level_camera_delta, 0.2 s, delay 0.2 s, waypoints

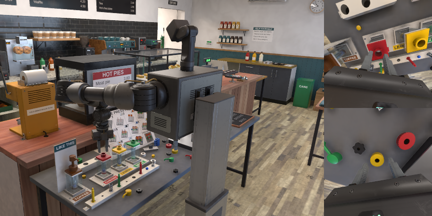R 121 810 1747, 0 100 0, -6 0 100, 58. L -307 676 1384, 0 100 1, 91 0 42, 30. Base. Camera 856, 1 29 96, 100 -3 0

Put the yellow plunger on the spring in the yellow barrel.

R500500501500500500500 L500490430500502500497 B500500500
